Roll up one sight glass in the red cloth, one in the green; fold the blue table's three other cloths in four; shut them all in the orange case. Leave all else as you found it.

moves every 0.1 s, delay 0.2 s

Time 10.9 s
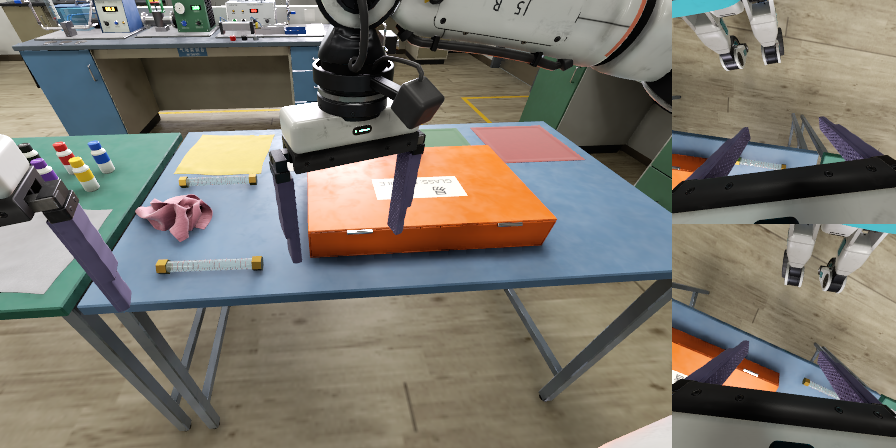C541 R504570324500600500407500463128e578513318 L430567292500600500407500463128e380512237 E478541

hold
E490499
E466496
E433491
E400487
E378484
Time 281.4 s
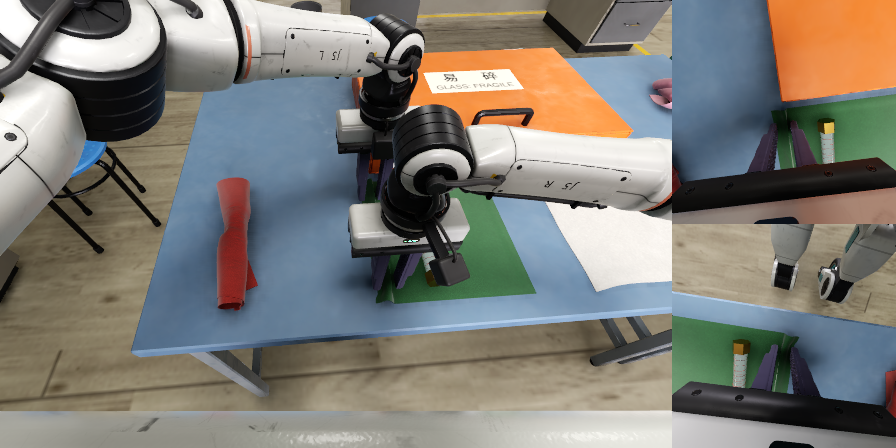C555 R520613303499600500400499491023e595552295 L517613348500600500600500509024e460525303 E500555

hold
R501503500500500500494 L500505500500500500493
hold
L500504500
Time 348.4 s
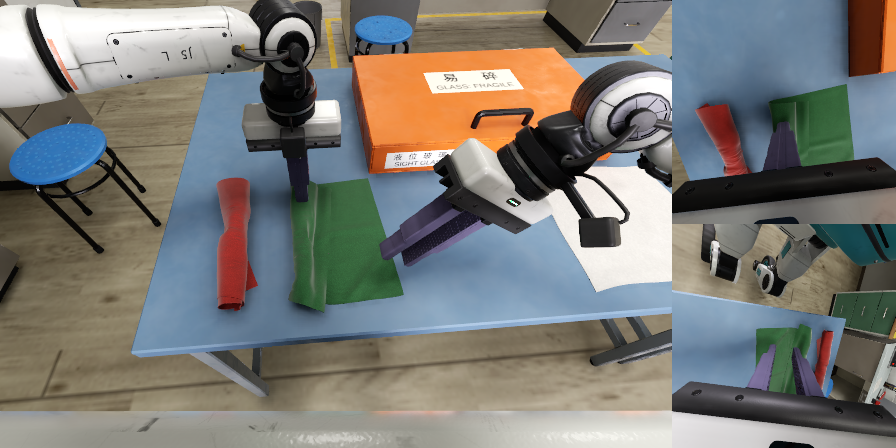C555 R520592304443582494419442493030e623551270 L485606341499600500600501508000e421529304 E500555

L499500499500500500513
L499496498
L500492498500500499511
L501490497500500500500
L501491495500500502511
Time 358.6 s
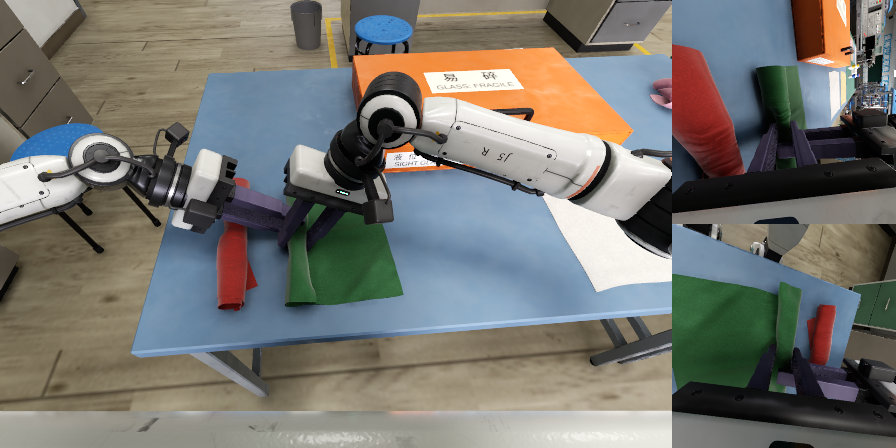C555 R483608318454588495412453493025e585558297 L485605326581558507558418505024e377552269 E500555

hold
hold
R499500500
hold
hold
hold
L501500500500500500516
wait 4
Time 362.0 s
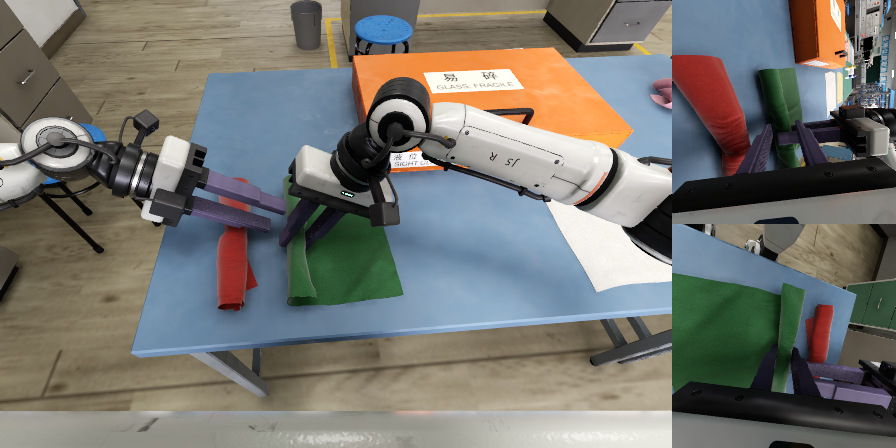C555 R482607318446584495416446493024e589561294 L476598325582557507557418506043e373548263 E500555

R498495500499500517500 L493492499
R499495500499500517500 L493491500
R499494500499500517500 L494491500500500499500
R499493500499500517500 L495490499500500499503
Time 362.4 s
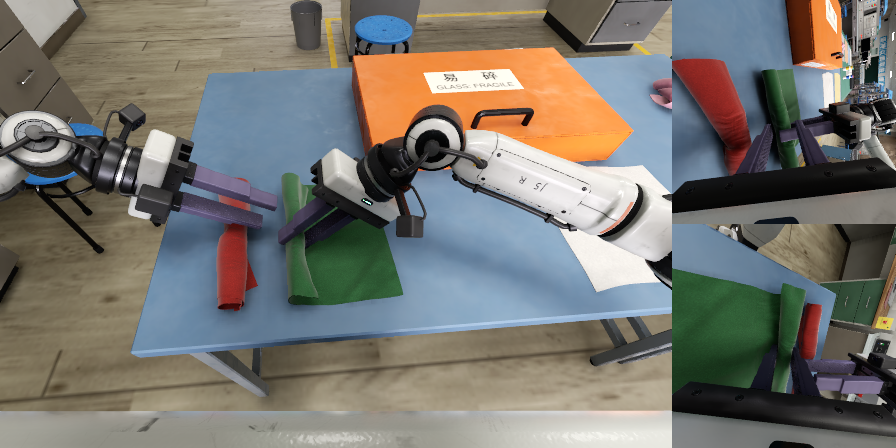C555 R482605318427568494432427494024e597569285 L473595324582556507556417505043e371547261 E500555

R499490500499500517500 L496490499500501499500
R499489500498500518500 L497489500500501498500e498495498
R499489500498500518500 L498488500500500498500e498494498
R499488499499500517500 L498488500
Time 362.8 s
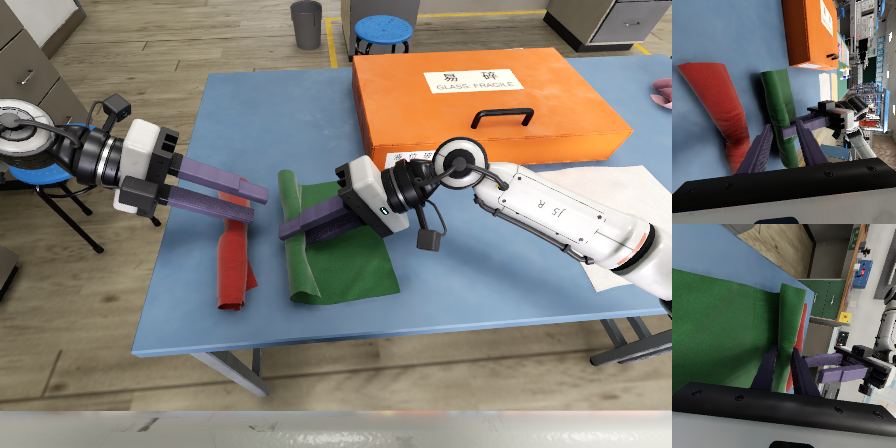C555 R481602318412547493453412495025e601577277 L471591324583555507555417504045e370545260 E500555

R499485499499500517500 L498488500500500499500
R499482500499500517500 L499487500500500498500
R499480500499500517500 L499485500500500498500
R498478499499500517500 L499484500501500498500
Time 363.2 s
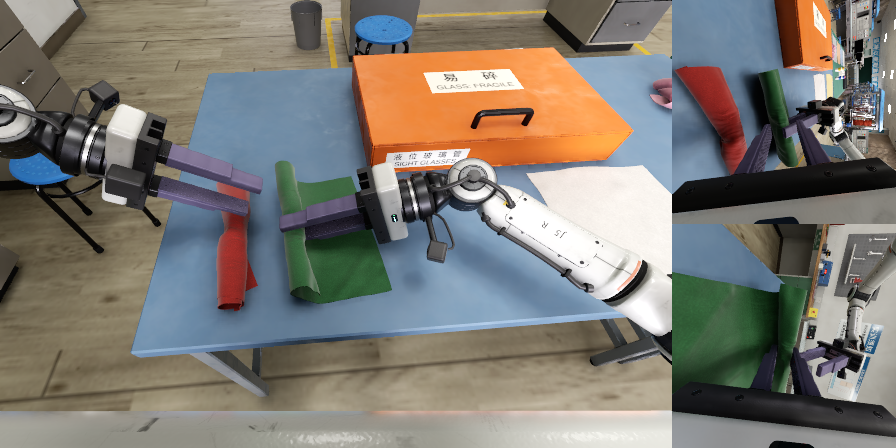C555 R481597318404525492475403497025e600583271 L470586324584554507554416505046e369544259 E500555

R499478499499499516500e480522484 L499485500501500498500
R499480500499499513500e473525482 L499488500500500498500
R499487500499500509500e476520485 L500492500
R500492500499501505500e484512490 L500495500
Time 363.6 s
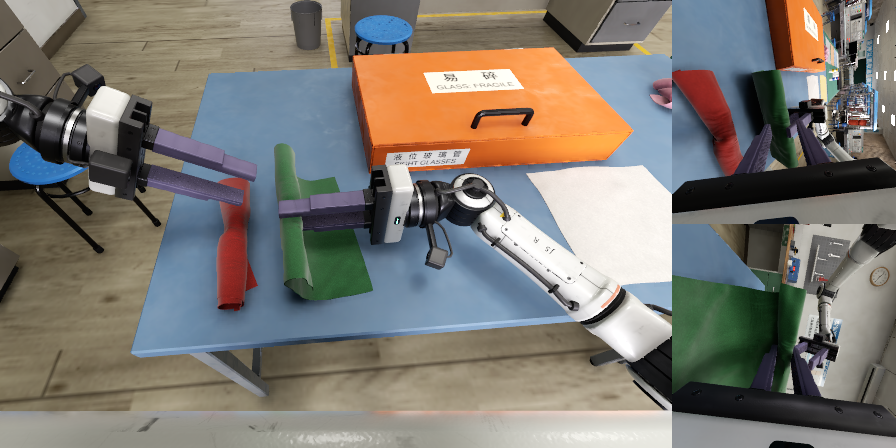C555 R481588318400501491500400499025e594592265 L470579324586551508551414504046e369542258 E500555

hold
R500499500500500501500 L500499500
hold
hold
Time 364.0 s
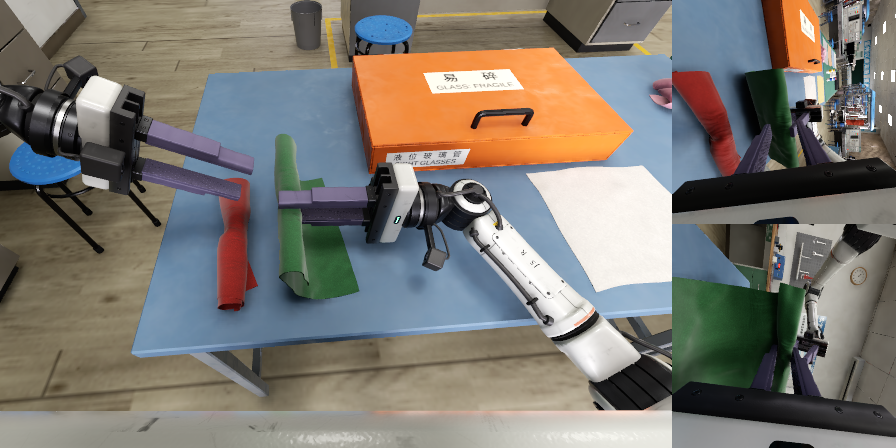C555 R481584318401491491509400500025e586598260 L470577324586550507550414504046e369542258 E500555

hold
L501501500500500498500
L501502501500500496500
L502504502501500493500
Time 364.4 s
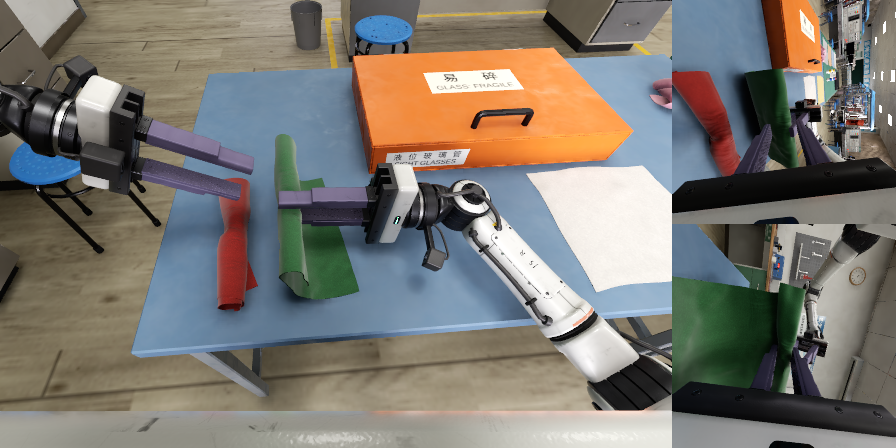C555 R481584318401491491509400500025e586598260 L470577324586550507550413504046e369542257 E500555

L503505502501500490500
L504507503501500487500
L504508504501500485497
L505508504501500485500
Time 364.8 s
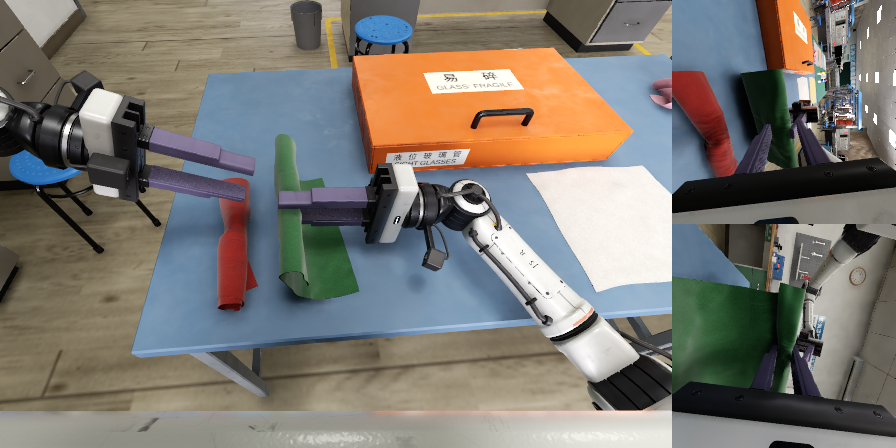C555 R481584318401491491509400500025e586598260 L471578325591541508541409503046e369545257 E500555

L505508503502500487500
L506507503501500490500
L508504502501500493500
L511503502501500496500
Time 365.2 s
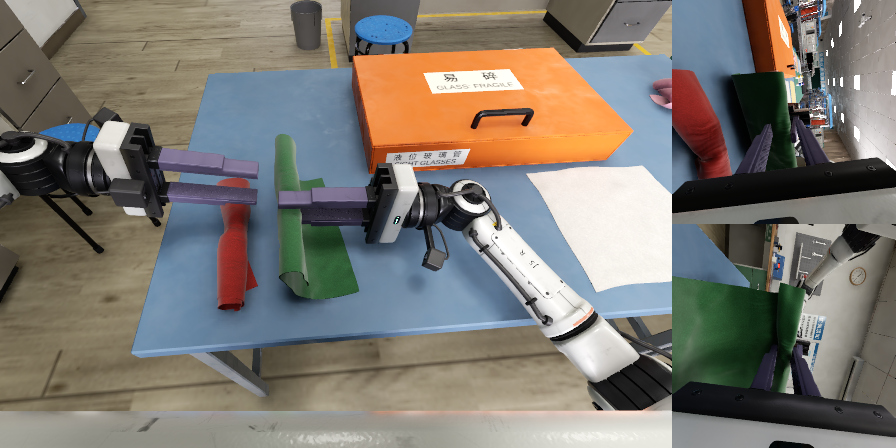C555 R481584318401491491509400500025e586598260 L473582326597521508521402502043e371553257 E500555

L512502501
L512502501
L512502501
L512502501
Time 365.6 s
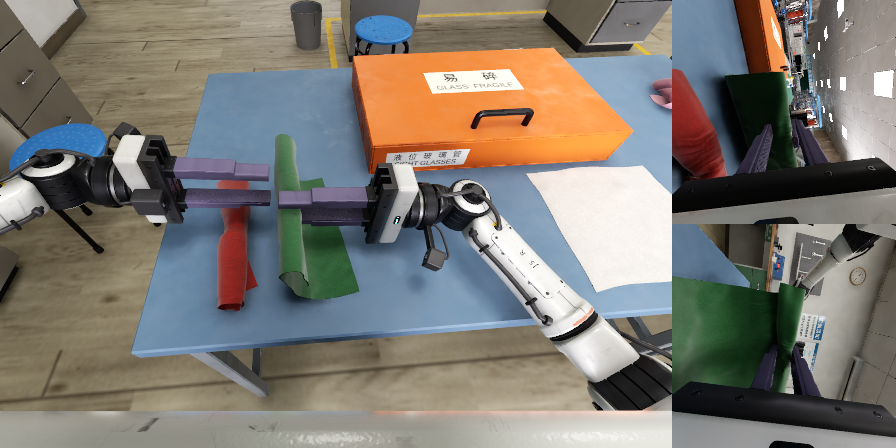C555 R481584318401491491509400500025e586598260 L477583327599513508513401501043e373557259 E500555

L512501501
L511501500
L509501501
L506501500
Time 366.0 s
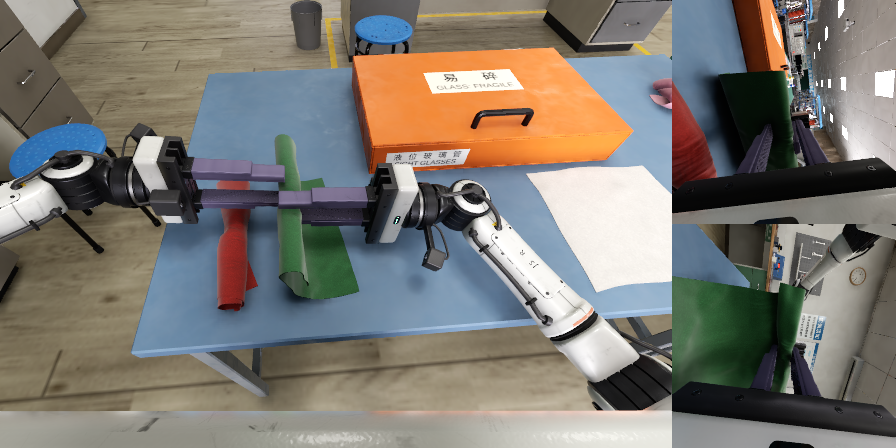C555 R481584318401491491509400500025e586598260 L482584328599514508514401501043e375559261 E500555

L503500500
L502500500
hold
hold
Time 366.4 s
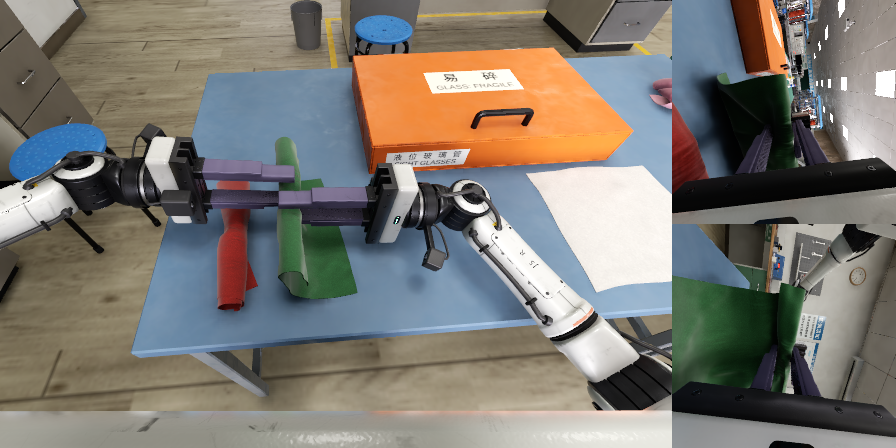C555 R481584318401491491509400500025e586598260 L485585328599514508514401501043e376560262 E500555

hold
hold
L500500500500500500492
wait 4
L500500500500500500492
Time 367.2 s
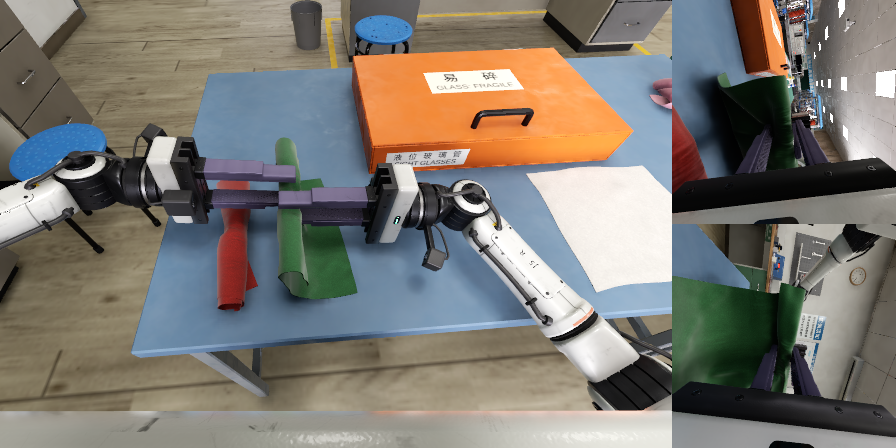C555 R481584318401491491509400500025e586598260 L485585328599514508514401501035e376560263 E500555

hold
L500500500500500500492
hold
hold
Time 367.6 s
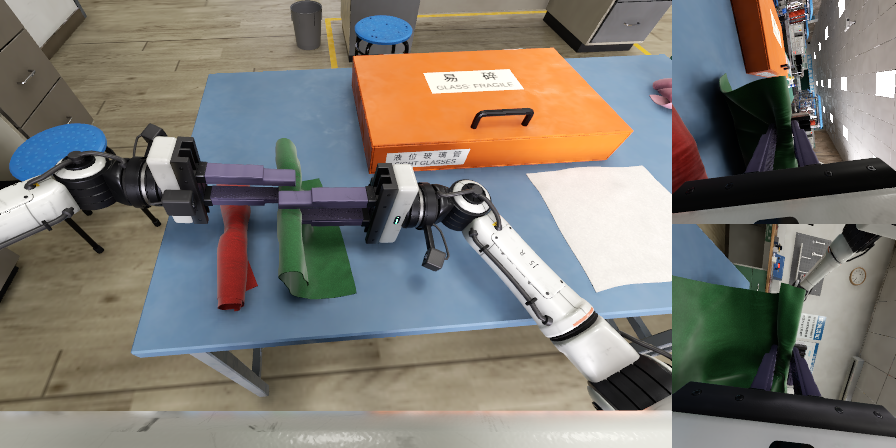C555 R481584318401491491509400500025e586598260 L485585328599514508514401501025e376560263 E500555

hold
L500500500500500500492
hold
hold
hold
R500499500500500500515
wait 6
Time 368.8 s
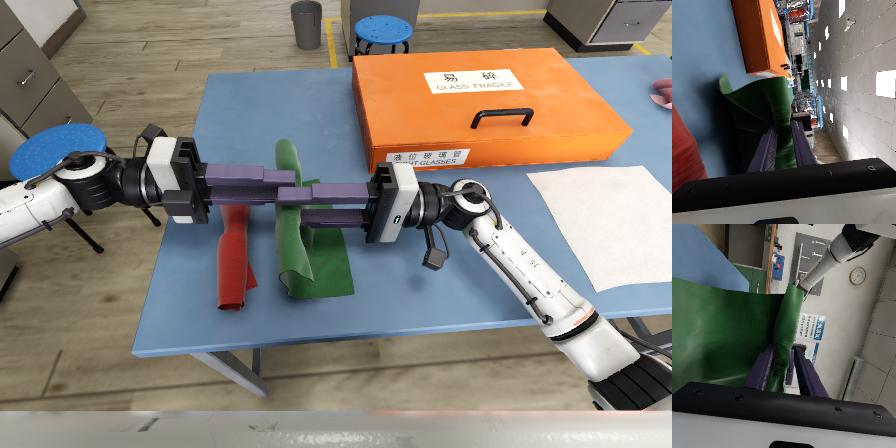C555 R481584318401491491509400500039e587598260 L485585328599514508514401501025e376560263 E500555

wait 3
R501501500
R503500500500500499500
R507500500500500498500
R510500501501500497503
R512500501501500497500
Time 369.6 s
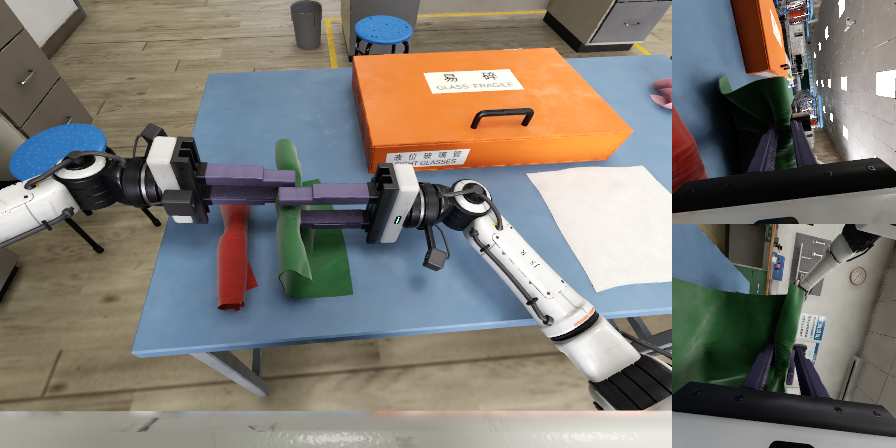C555 R481584318401492491508400500040e588597260 L485585328599514508514401501025e376560263 E500555

R513500501500500497500
R515500501500500496500
R516498502500500495500
R518497502500500494500
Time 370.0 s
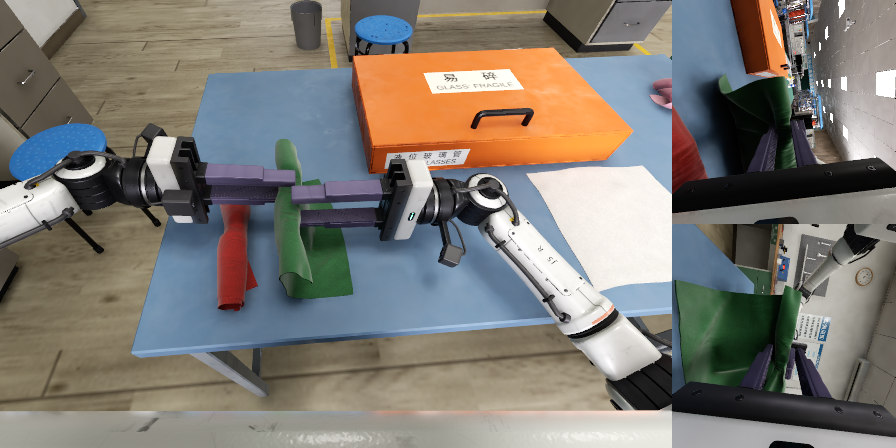C555 R487584318400497491503400500043e593595260 L485585328599514508514401501025e376560263 E500555

R519496501501500493500
R519495500501500493500
R519495501501500493500
R518495501500499493500
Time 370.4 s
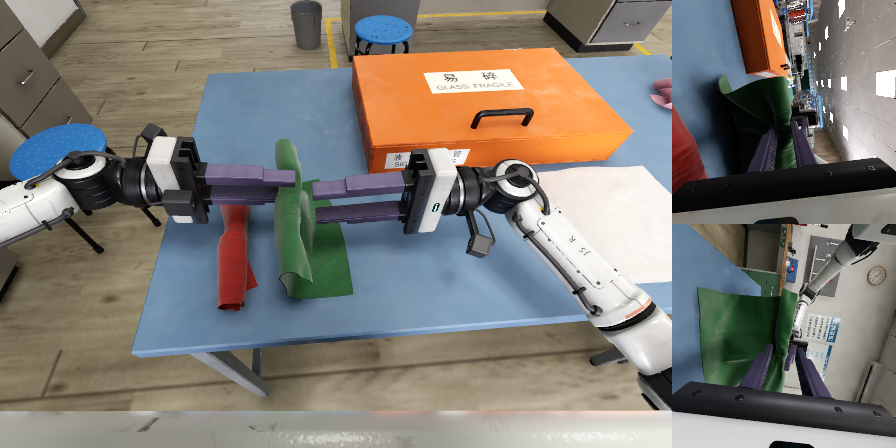C555 R495582319401507492493400499043e600590261 L485585328599514508514401501025e376560263 E500555

R516495501500499494500
R511497500501500496500
R507498500501500498500
hold
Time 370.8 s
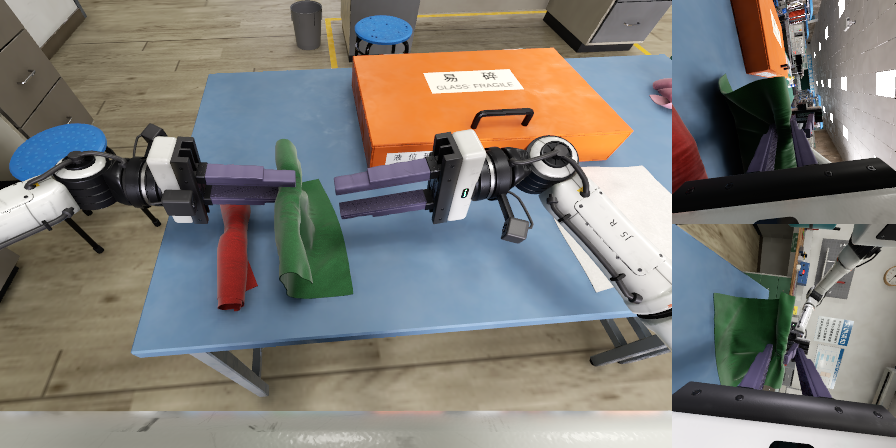C555 R502581319402515491485401499043e605586262 L485585328599514508514401501025e376560263 E500555

hold
hold
R501500500500500499500 L499500500499500501500
R502500499500500498500 L499502500499500504500
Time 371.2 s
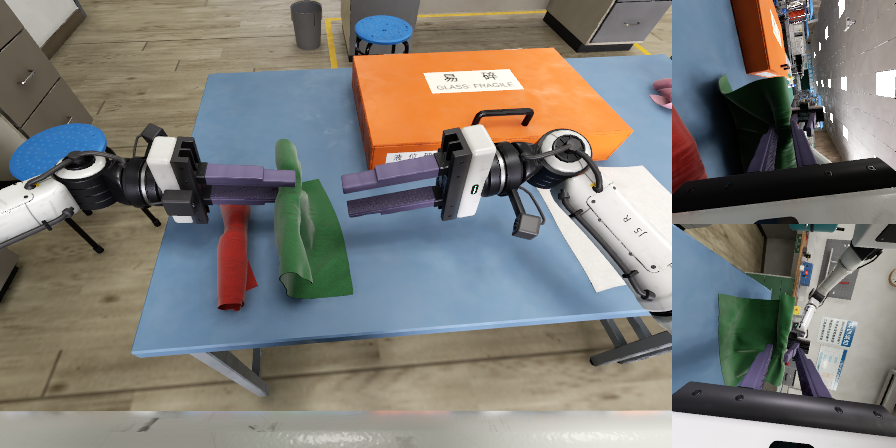C555 R503580319402517491483402498043e606585261 L485585328599514508514401501025e376560263 E500555

R503499499500500497500 L499504500499500508500
R505499498500500496500 L499505499499500511500
R506499498500500495500 L498506499499500514500
R507498498501500494500 L498507500498500517500
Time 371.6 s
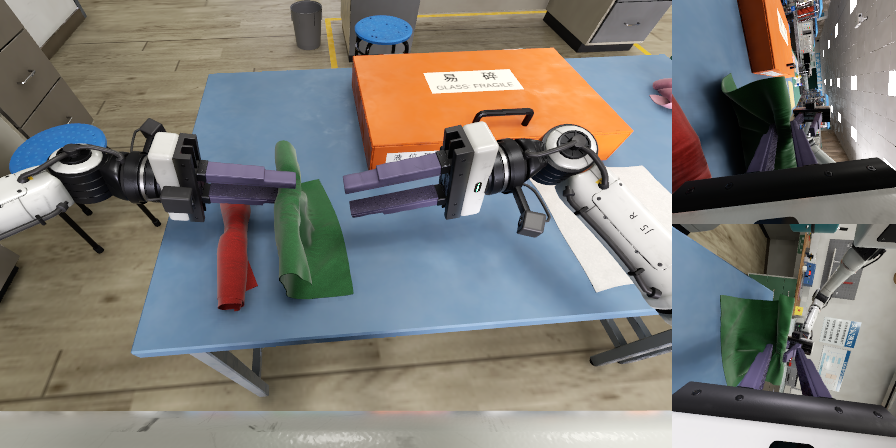C555 R505580319403522491478402498043e608583262 L485586328597525508525403502025e375556264 E500555

R507498498501500493500 L497508500498500518500
R507498498500500493500 L496508500498499517500e501475512
R506499498500500494500 L497508499498499517500
R506499498500500494500 L497507500498500518500
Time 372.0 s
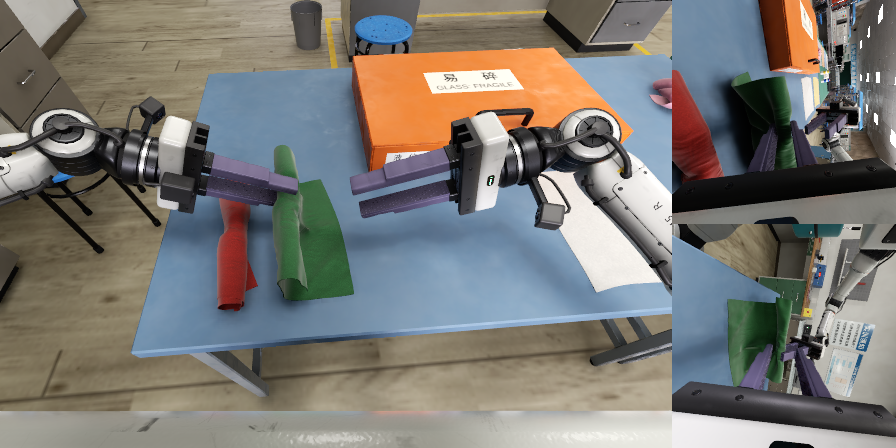C555 R507579318405530492470405497043e611580263 L484589328589546507546411504025e375549267 E500555

R505499497501500493500 L497507500498500518500
R504500498501500493500 L497508499498500517500
R502500498501500493500 L496508499498500517500
R503500498500500493500 L496507500498500517500
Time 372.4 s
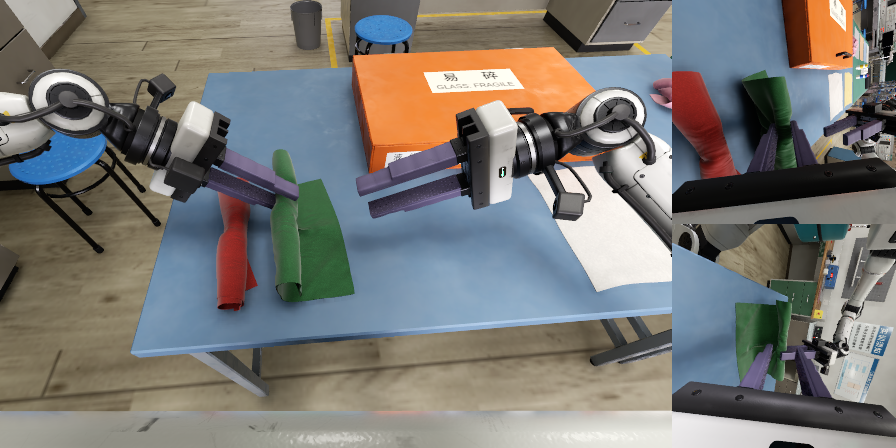C555 R510579317409540492460409497043e614575265 L482593328571570506570429507025e378537275 E500555

R503500497500500493500 L496507500498500517500
R503500497501500493500 L496507499498500517500
R503500498501500493500 L496506499498500518500
R504500498501500493500 L496506500498500518500
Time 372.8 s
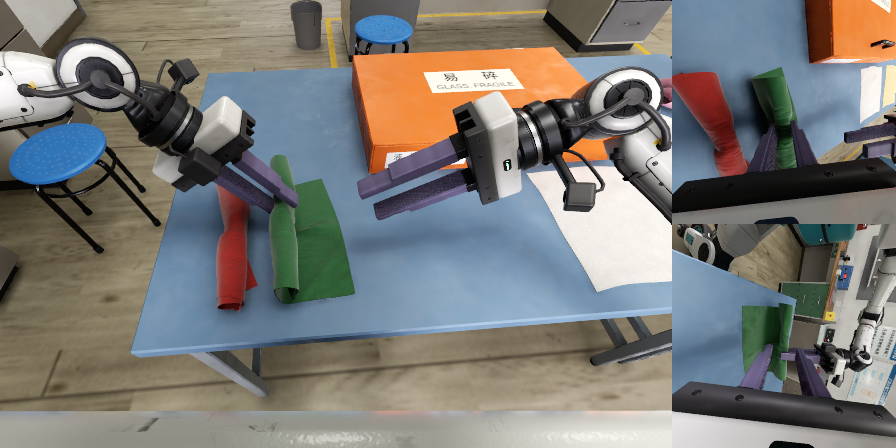C555 R511579316414550493450413496043e615571267 L481596328551586504586449508025e385530283 E500555

R503501498500500494500 L497506500499500517500
R503501498500500494500 L496506499499500517500
R503502498500500494500 L496506499498501518500
R504502498501500495500 L496505500498500518500
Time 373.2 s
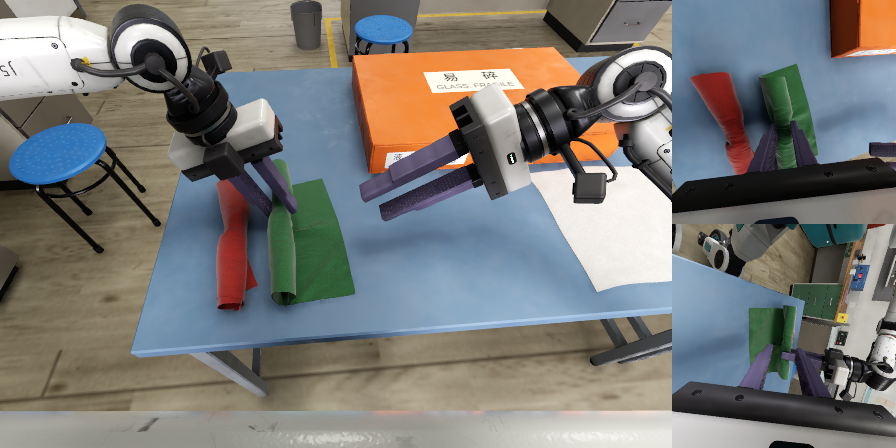C555 R512579315418557493443418496043e615569269 L479599327529596502595471509025e392525289 E500555

R504503498501499495500 L497505500498500517500
R503502497501500495500 L497505499498500517500
R503503498500500495500 L496504499499500517500
R504503498500500495500 L496504499499500517500
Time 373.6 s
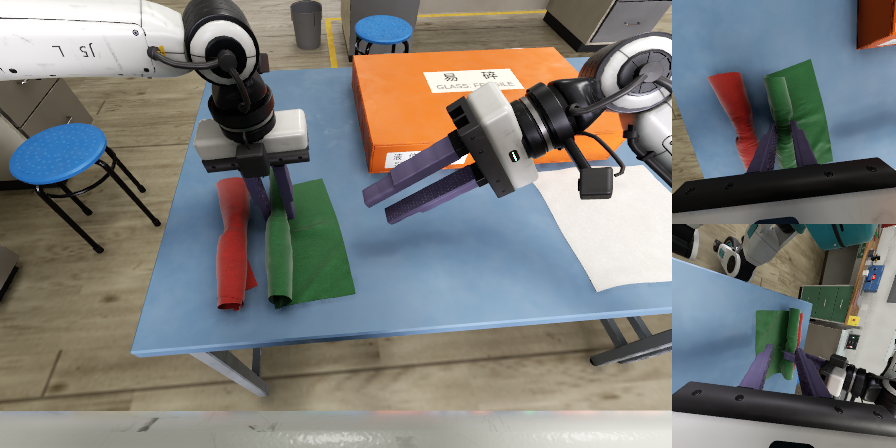C555 R514580314423564493436423494043e615567271 L477601327503600499600497509025e406520297 E500555

R503502498500500495500 L496504500499501516500e534493509
R502502498501500495500 L497505500499501514500
R502502498501500495500 L497506499499500510500
R501501499500500495500 L496507499499500507500
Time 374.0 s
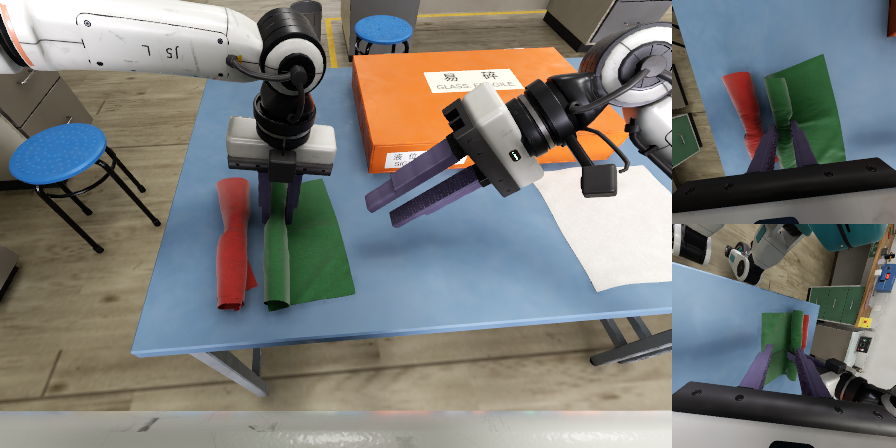C555 R515581313429570494430428494043e615565272 L476604327478598498597522508025e421518302 E500555

R500501500500500495500 L495507499499500504500
R501501500501500495500 L496507499
L498506500500500501500
R500500500500500498500 L499503500
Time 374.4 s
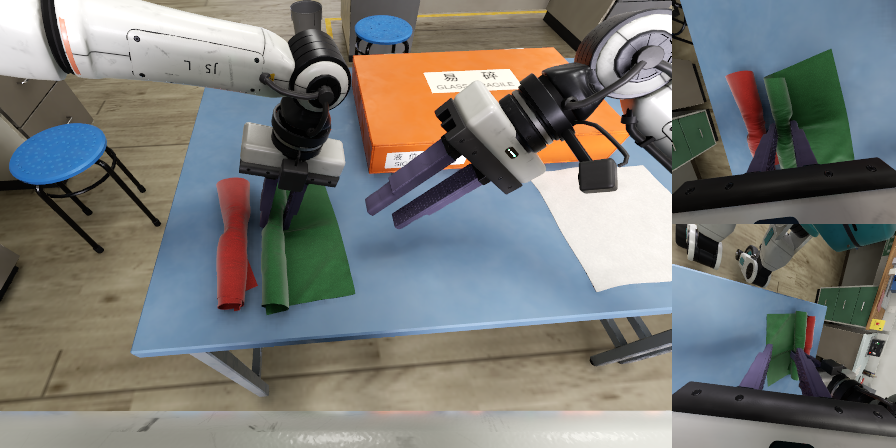C555 R516582313434575495425434494043e614563275 L474607327469595497595531508025e428519304 E500555

L500501500
hold
hold
hold
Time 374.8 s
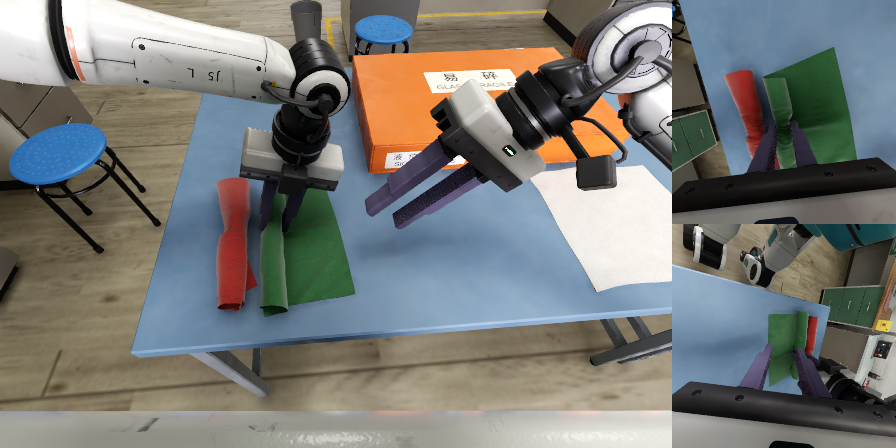C555 R516582313436577495423436494043e613562276 L474608327468595497594532508025e428520304 E500555

L500500500
L499501500
hold
L499502500500500501500
L499503500
L498503499
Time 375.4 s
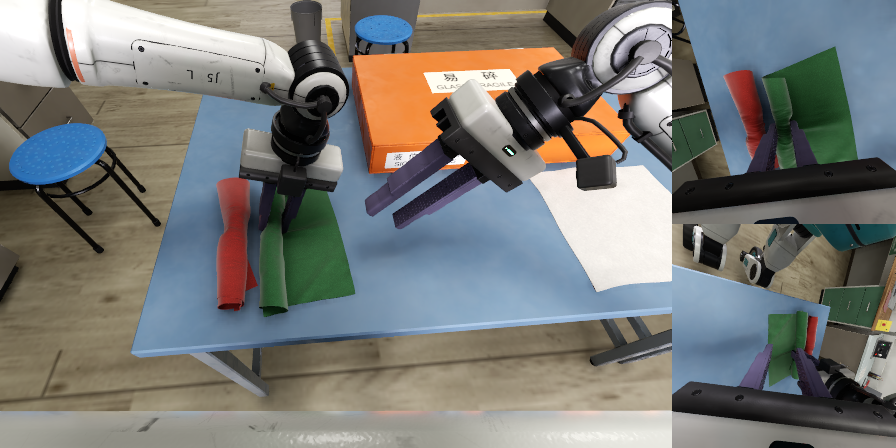C555 R516582313436577495423436494043e613562276 L473609327468595497594532508025e428520304 E500555

hold
L499501500
hold
hold
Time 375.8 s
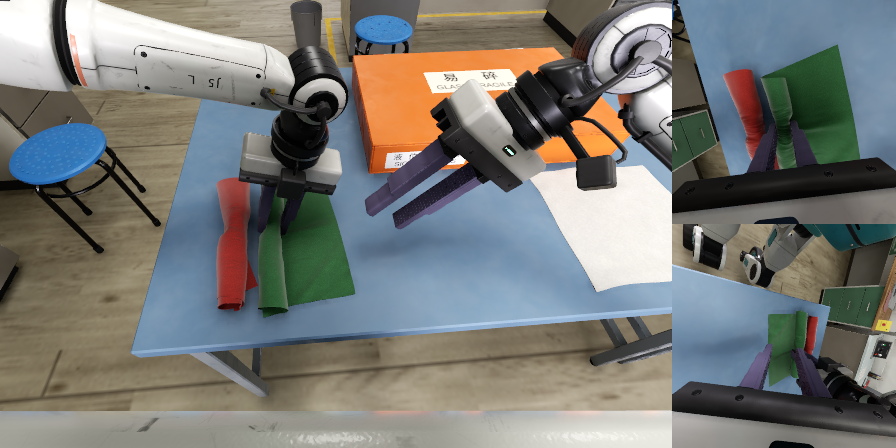C555 R516582313436577495423436494043e613562276 L473610327468595497594532508025e428520304 E500555

hold
L500499500500500500511
hold
hold
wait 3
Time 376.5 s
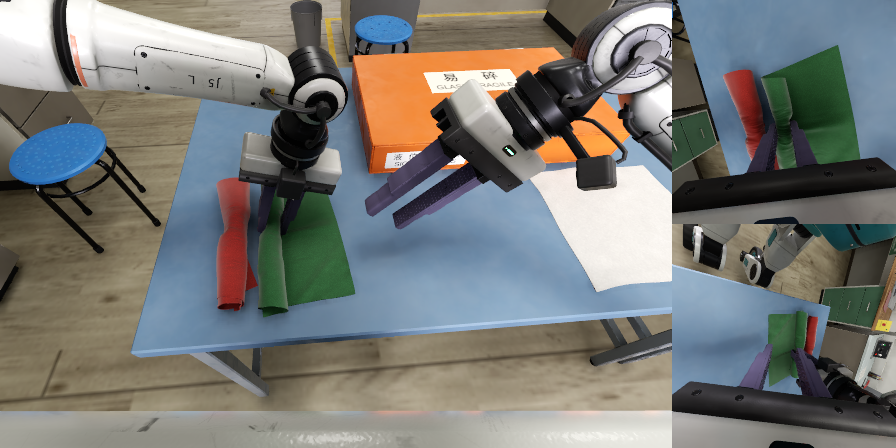C555 R516582313436577495423436494043e613562276 L473610327468595497594532508035e428520304 E500555

hold
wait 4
L501499500
L502497500500500500503
R500499500 L503493500
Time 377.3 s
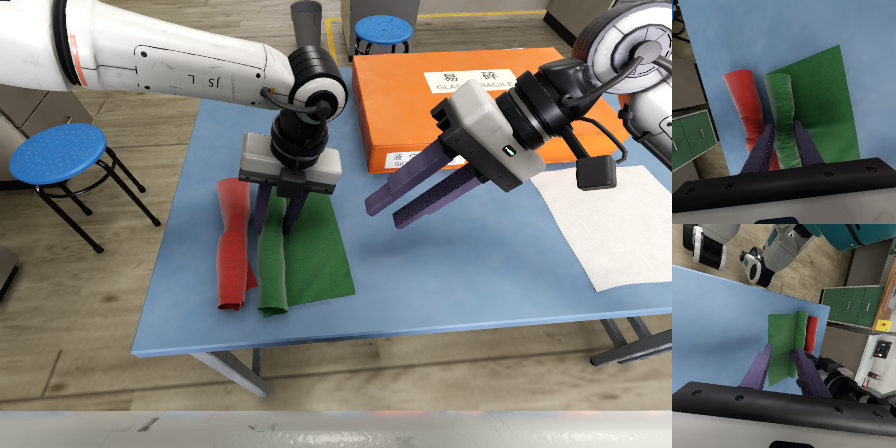C555 R516582313436577495423436494043e613562276 L473610327468595497594533508036e428520304 E500555

R500499500500499499500 L504490500
R499499500500499498500 L504487500
R499500500500500498500 L504486500
R498500500501500498500 L503486500500500497500
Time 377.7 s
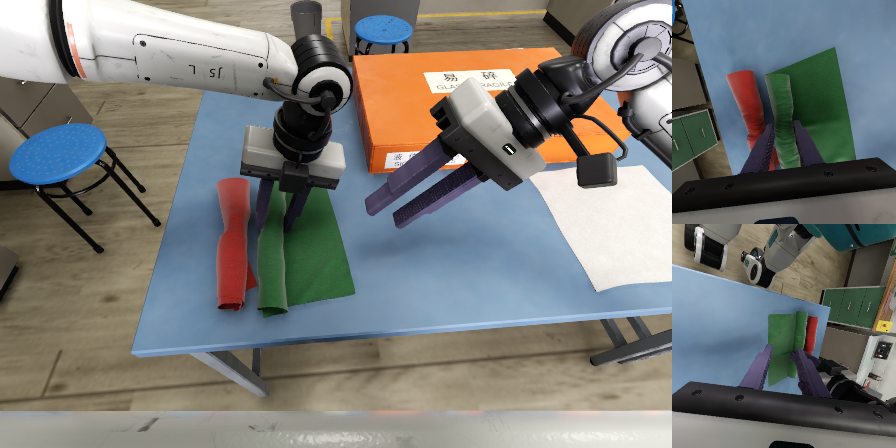C555 R516582313437577494423437493043e613562277 L474606327468595497594532508036e429519304 E500555

R496501500501500497503 L501487500501500494504
R493502500500500497500 L496488500501500490500
R491504501500500496500 L493490500501500487500
R491504502500500496500 L492491500501500484500
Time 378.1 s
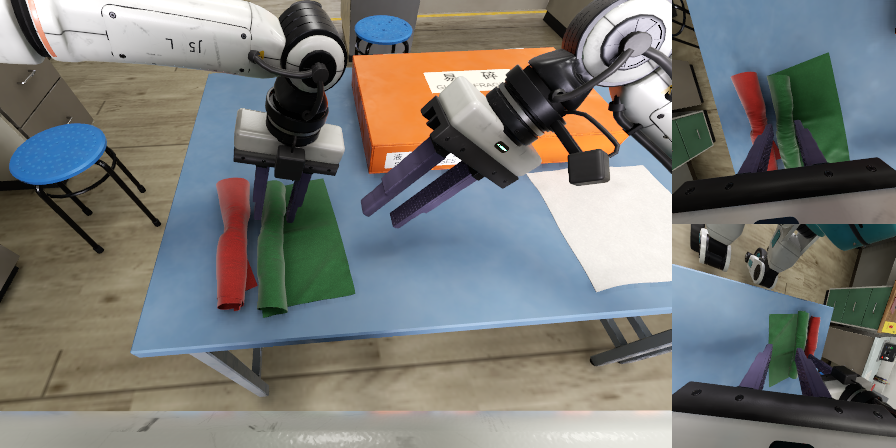C555 R514582313440580495420440493045e611561280 L474600327476597498597524509040e423516302 E500555

R491504501500500496500 L491491499501500483500
R490504501501500496500 L491490499501500483500
R489505501501500495500 L491490499502500483503
R490505502501500495500 L491490499502500483500
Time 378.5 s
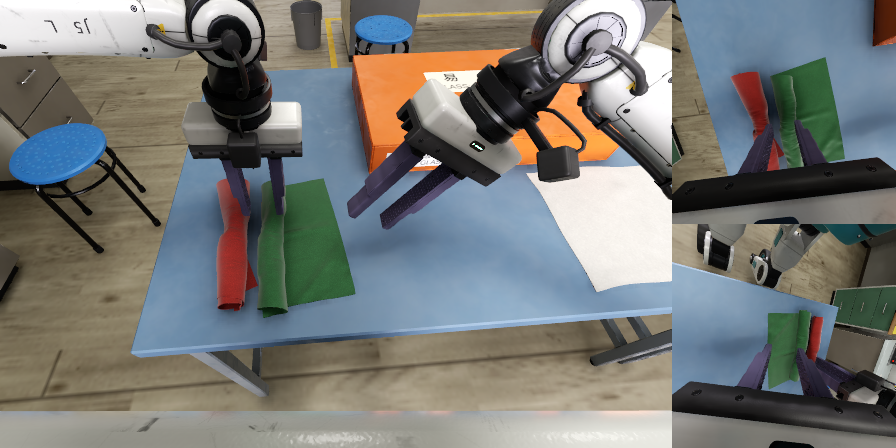C555 R510584314445583495417444493046e607561283 L471596327497600500600503509040e408516297 E500555

R490505501500500496500 L491489499501500483500
R490504501500500495500 L490490499501500483500
R489504502501500494500 L490490499501500483500
R487504502501500494500 L489491499501500483500
